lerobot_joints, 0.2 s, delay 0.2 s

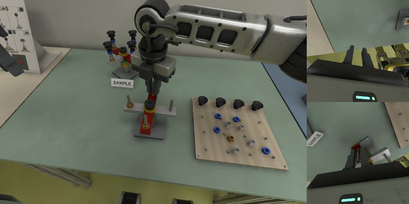R joints 88 6 -87 85 -93 92 -77, 424 46 920, 0 0 -100, -41 -91 0, 15. L joints 99 80 -73 119 -75 112 20, 330 349 1052, 0 0 -100, -38 -93 0, 25. Torso joints 377. Base. Camera 115 9 1244, 62 7 -78, 12 -99 0
{"right_j1.pos": 87.6, "right_j2.pos": 5.7, "right_j3.pos": -87.4, "right_j4.pos": 84.6, "right_j5.pos": -92.5, "right_j6.pos": 92.0, "right_j7.pos": -77.3, "right_grip.pos": 13, "left_j1.pos": 99.4, "left_j2.pos": 79.9, "left_j3.pos": -73.1, "left_j4.pos": 118.7, "left_j5.pos": -75.3, "left_j6.pos": 111.9, "left_j7.pos": 19.7, "left_grip.pos": 22, "t1.pos": 377.3, "forward.pos": 0.0, "left.pos": 0.0, "turn_left.pos": 0.0}

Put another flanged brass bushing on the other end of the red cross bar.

{"right_j1.pos": 87.6, "right_j2.pos": 5.8, "right_j3.pos": -87.4, "right_j4.pos": 84.6, "right_j5.pos": -92.5, "right_j6.pos": 92.0, "right_j7.pos": -77.3, "right_grip.pos": 27, "left_j1.pos": 99.4, "left_j2.pos": 79.9, "left_j3.pos": -73.1, "left_j4.pos": 118.7, "left_j5.pos": -75.3, "left_j6.pos": 111.9, "left_j7.pos": 19.7, "left_grip.pos": 22, "t1.pos": 377.3, "forward.pos": -0.1, "left.pos": 0.0, "turn_left.pos": 0.0}
